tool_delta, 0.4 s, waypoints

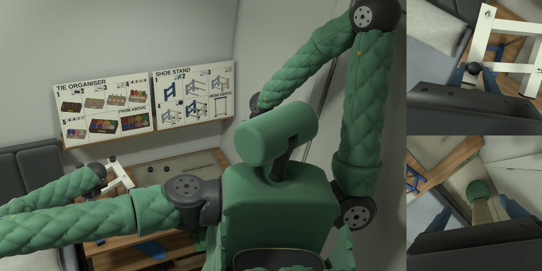R 260 998 1143, 0 100 0, 100 0 4, 110. L -383 1271 1115, -25 92 32, 80 1 60, 40. Base. Camera 1579, 4 64 77, 100 -7 0

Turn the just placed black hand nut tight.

R501500500 L505499504499454499500 B500500500
